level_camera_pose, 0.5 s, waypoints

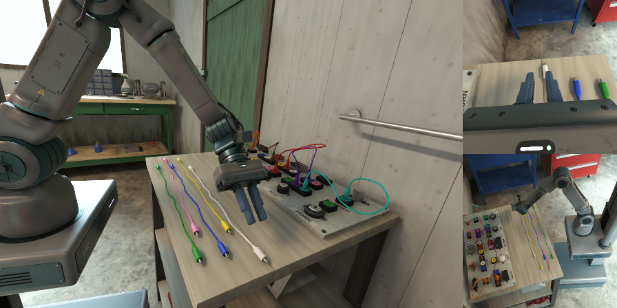R 68 253 365, 37 65 -67, -88 1 -47, 18. Base. Camera 318, 2 31 95, 100 -7 0
R517563341537565433412501453018 B500500500

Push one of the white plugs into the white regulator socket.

R515565339538563432413500451018
